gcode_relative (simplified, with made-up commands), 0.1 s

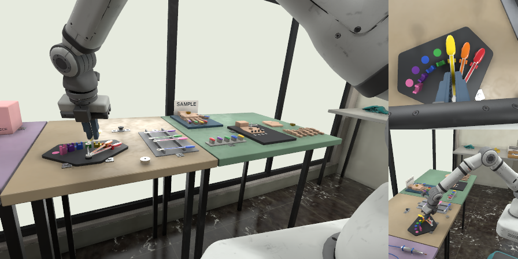R 595 394 862, 38 -4 -93, -9 -100 0, 7. Camera -17 266 1060, 92 -27 -28, -26 -96 7

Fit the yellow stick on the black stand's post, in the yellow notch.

G91 G1 X-0.1 Y0.2 Z-0.6 A0.0 B0.0 C0.0 S0.4
